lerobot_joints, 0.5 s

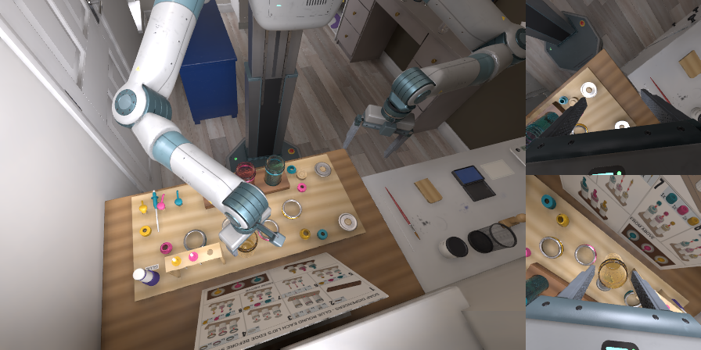R joints 54 32 -61 81 59 -92 5, 662 -249 967, 0 0 -100, 57 -82 0, 86. L joints 60 46 -83 126 65 -91 54, 449 199 1020, 0 0 -100, 42 91 0, 128. Torso joints 930. Base. Camera 838 -274 1656, -47 15 -87, 20 98 5
{"right_j1.pos": 53.5, "right_j2.pos": 32.4, "right_j3.pos": -60.9, "right_j4.pos": 81.0, "right_j5.pos": 59.0, "right_j6.pos": -91.8, "right_j7.pos": 5.5, "right_grip.pos": 67, "left_j1.pos": 60.5, "left_j2.pos": 45.7, "left_j3.pos": -82.6, "left_j4.pos": 126.4, "left_j5.pos": 65.3, "left_j6.pos": -90.8, "left_j7.pos": 54.2, "left_grip.pos": 100, "t1.pos": 929.7, "forward.pos": 0.0, "left.pos": 0.0, "turn_left.pos": 0.0}

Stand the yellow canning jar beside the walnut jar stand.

{"right_j1.pos": 51.0, "right_j2.pos": 31.0, "right_j3.pos": -62.3, "right_j4.pos": 76.6, "right_j5.pos": 56.9, "right_j6.pos": -86.7, "right_j7.pos": 3.5, "right_grip.pos": 67, "left_j1.pos": 60.4, "left_j2.pos": 45.7, "left_j3.pos": -82.7, "left_j4.pos": 126.3, "left_j5.pos": 65.2, "left_j6.pos": -90.7, "left_j7.pos": 54.2, "left_grip.pos": 100, "t1.pos": 930.4, "forward.pos": 0.1, "left.pos": 0.0, "turn_left.pos": 0.0}
